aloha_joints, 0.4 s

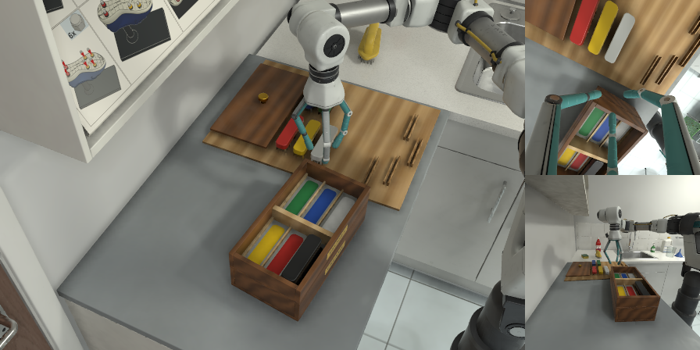R joints 83 61 -76 107 -87 100 57, 441 -249 137, -8 3 -100, -98 20 8, 50, tips 0 -32 199, 27 16 199, -27 15 200. Torso joints 417. Base. Camera 301 682 1087, 20 -64 -74, -96 -29 0
[1.452, 1.069, -1.330, 1.860, -1.522, 1.745, 0.992, 0.28, 0.000, -0.032, 0.199, 0.027, 0.016, 0.199, -0.027, 0.015, 0.200, 0.417, 0.000, 0.000, 0.000]

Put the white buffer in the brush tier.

[1.338, 1.282, -1.343, 1.818, -1.636, 1.586, 0.692, 0.28, 0.000, -0.031, 0.200, 0.026, 0.016, 0.199, -0.027, 0.015, 0.200, 0.417, 0.000, 0.000, 0.000]
